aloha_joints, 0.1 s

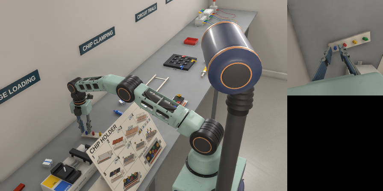R joints 1 66 -6 45 6 70 69, 707 -44 52, -1 0 -100, -96 -27 1, 28. Torso joints 388. Base. Camera -165 788 1011, 43 -72 -55, -87 -49 -4
[0.023, 1.145, -0.109, 0.783, 0.104, 1.229, 1.198, 0.20, 0.388, 0.000, 0.000, 0.000]

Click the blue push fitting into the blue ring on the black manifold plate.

[0.022, 1.158, -0.109, 0.795, 0.105, 1.200, 1.197, 0.20, 0.388, 0.000, 0.000, 0.000]
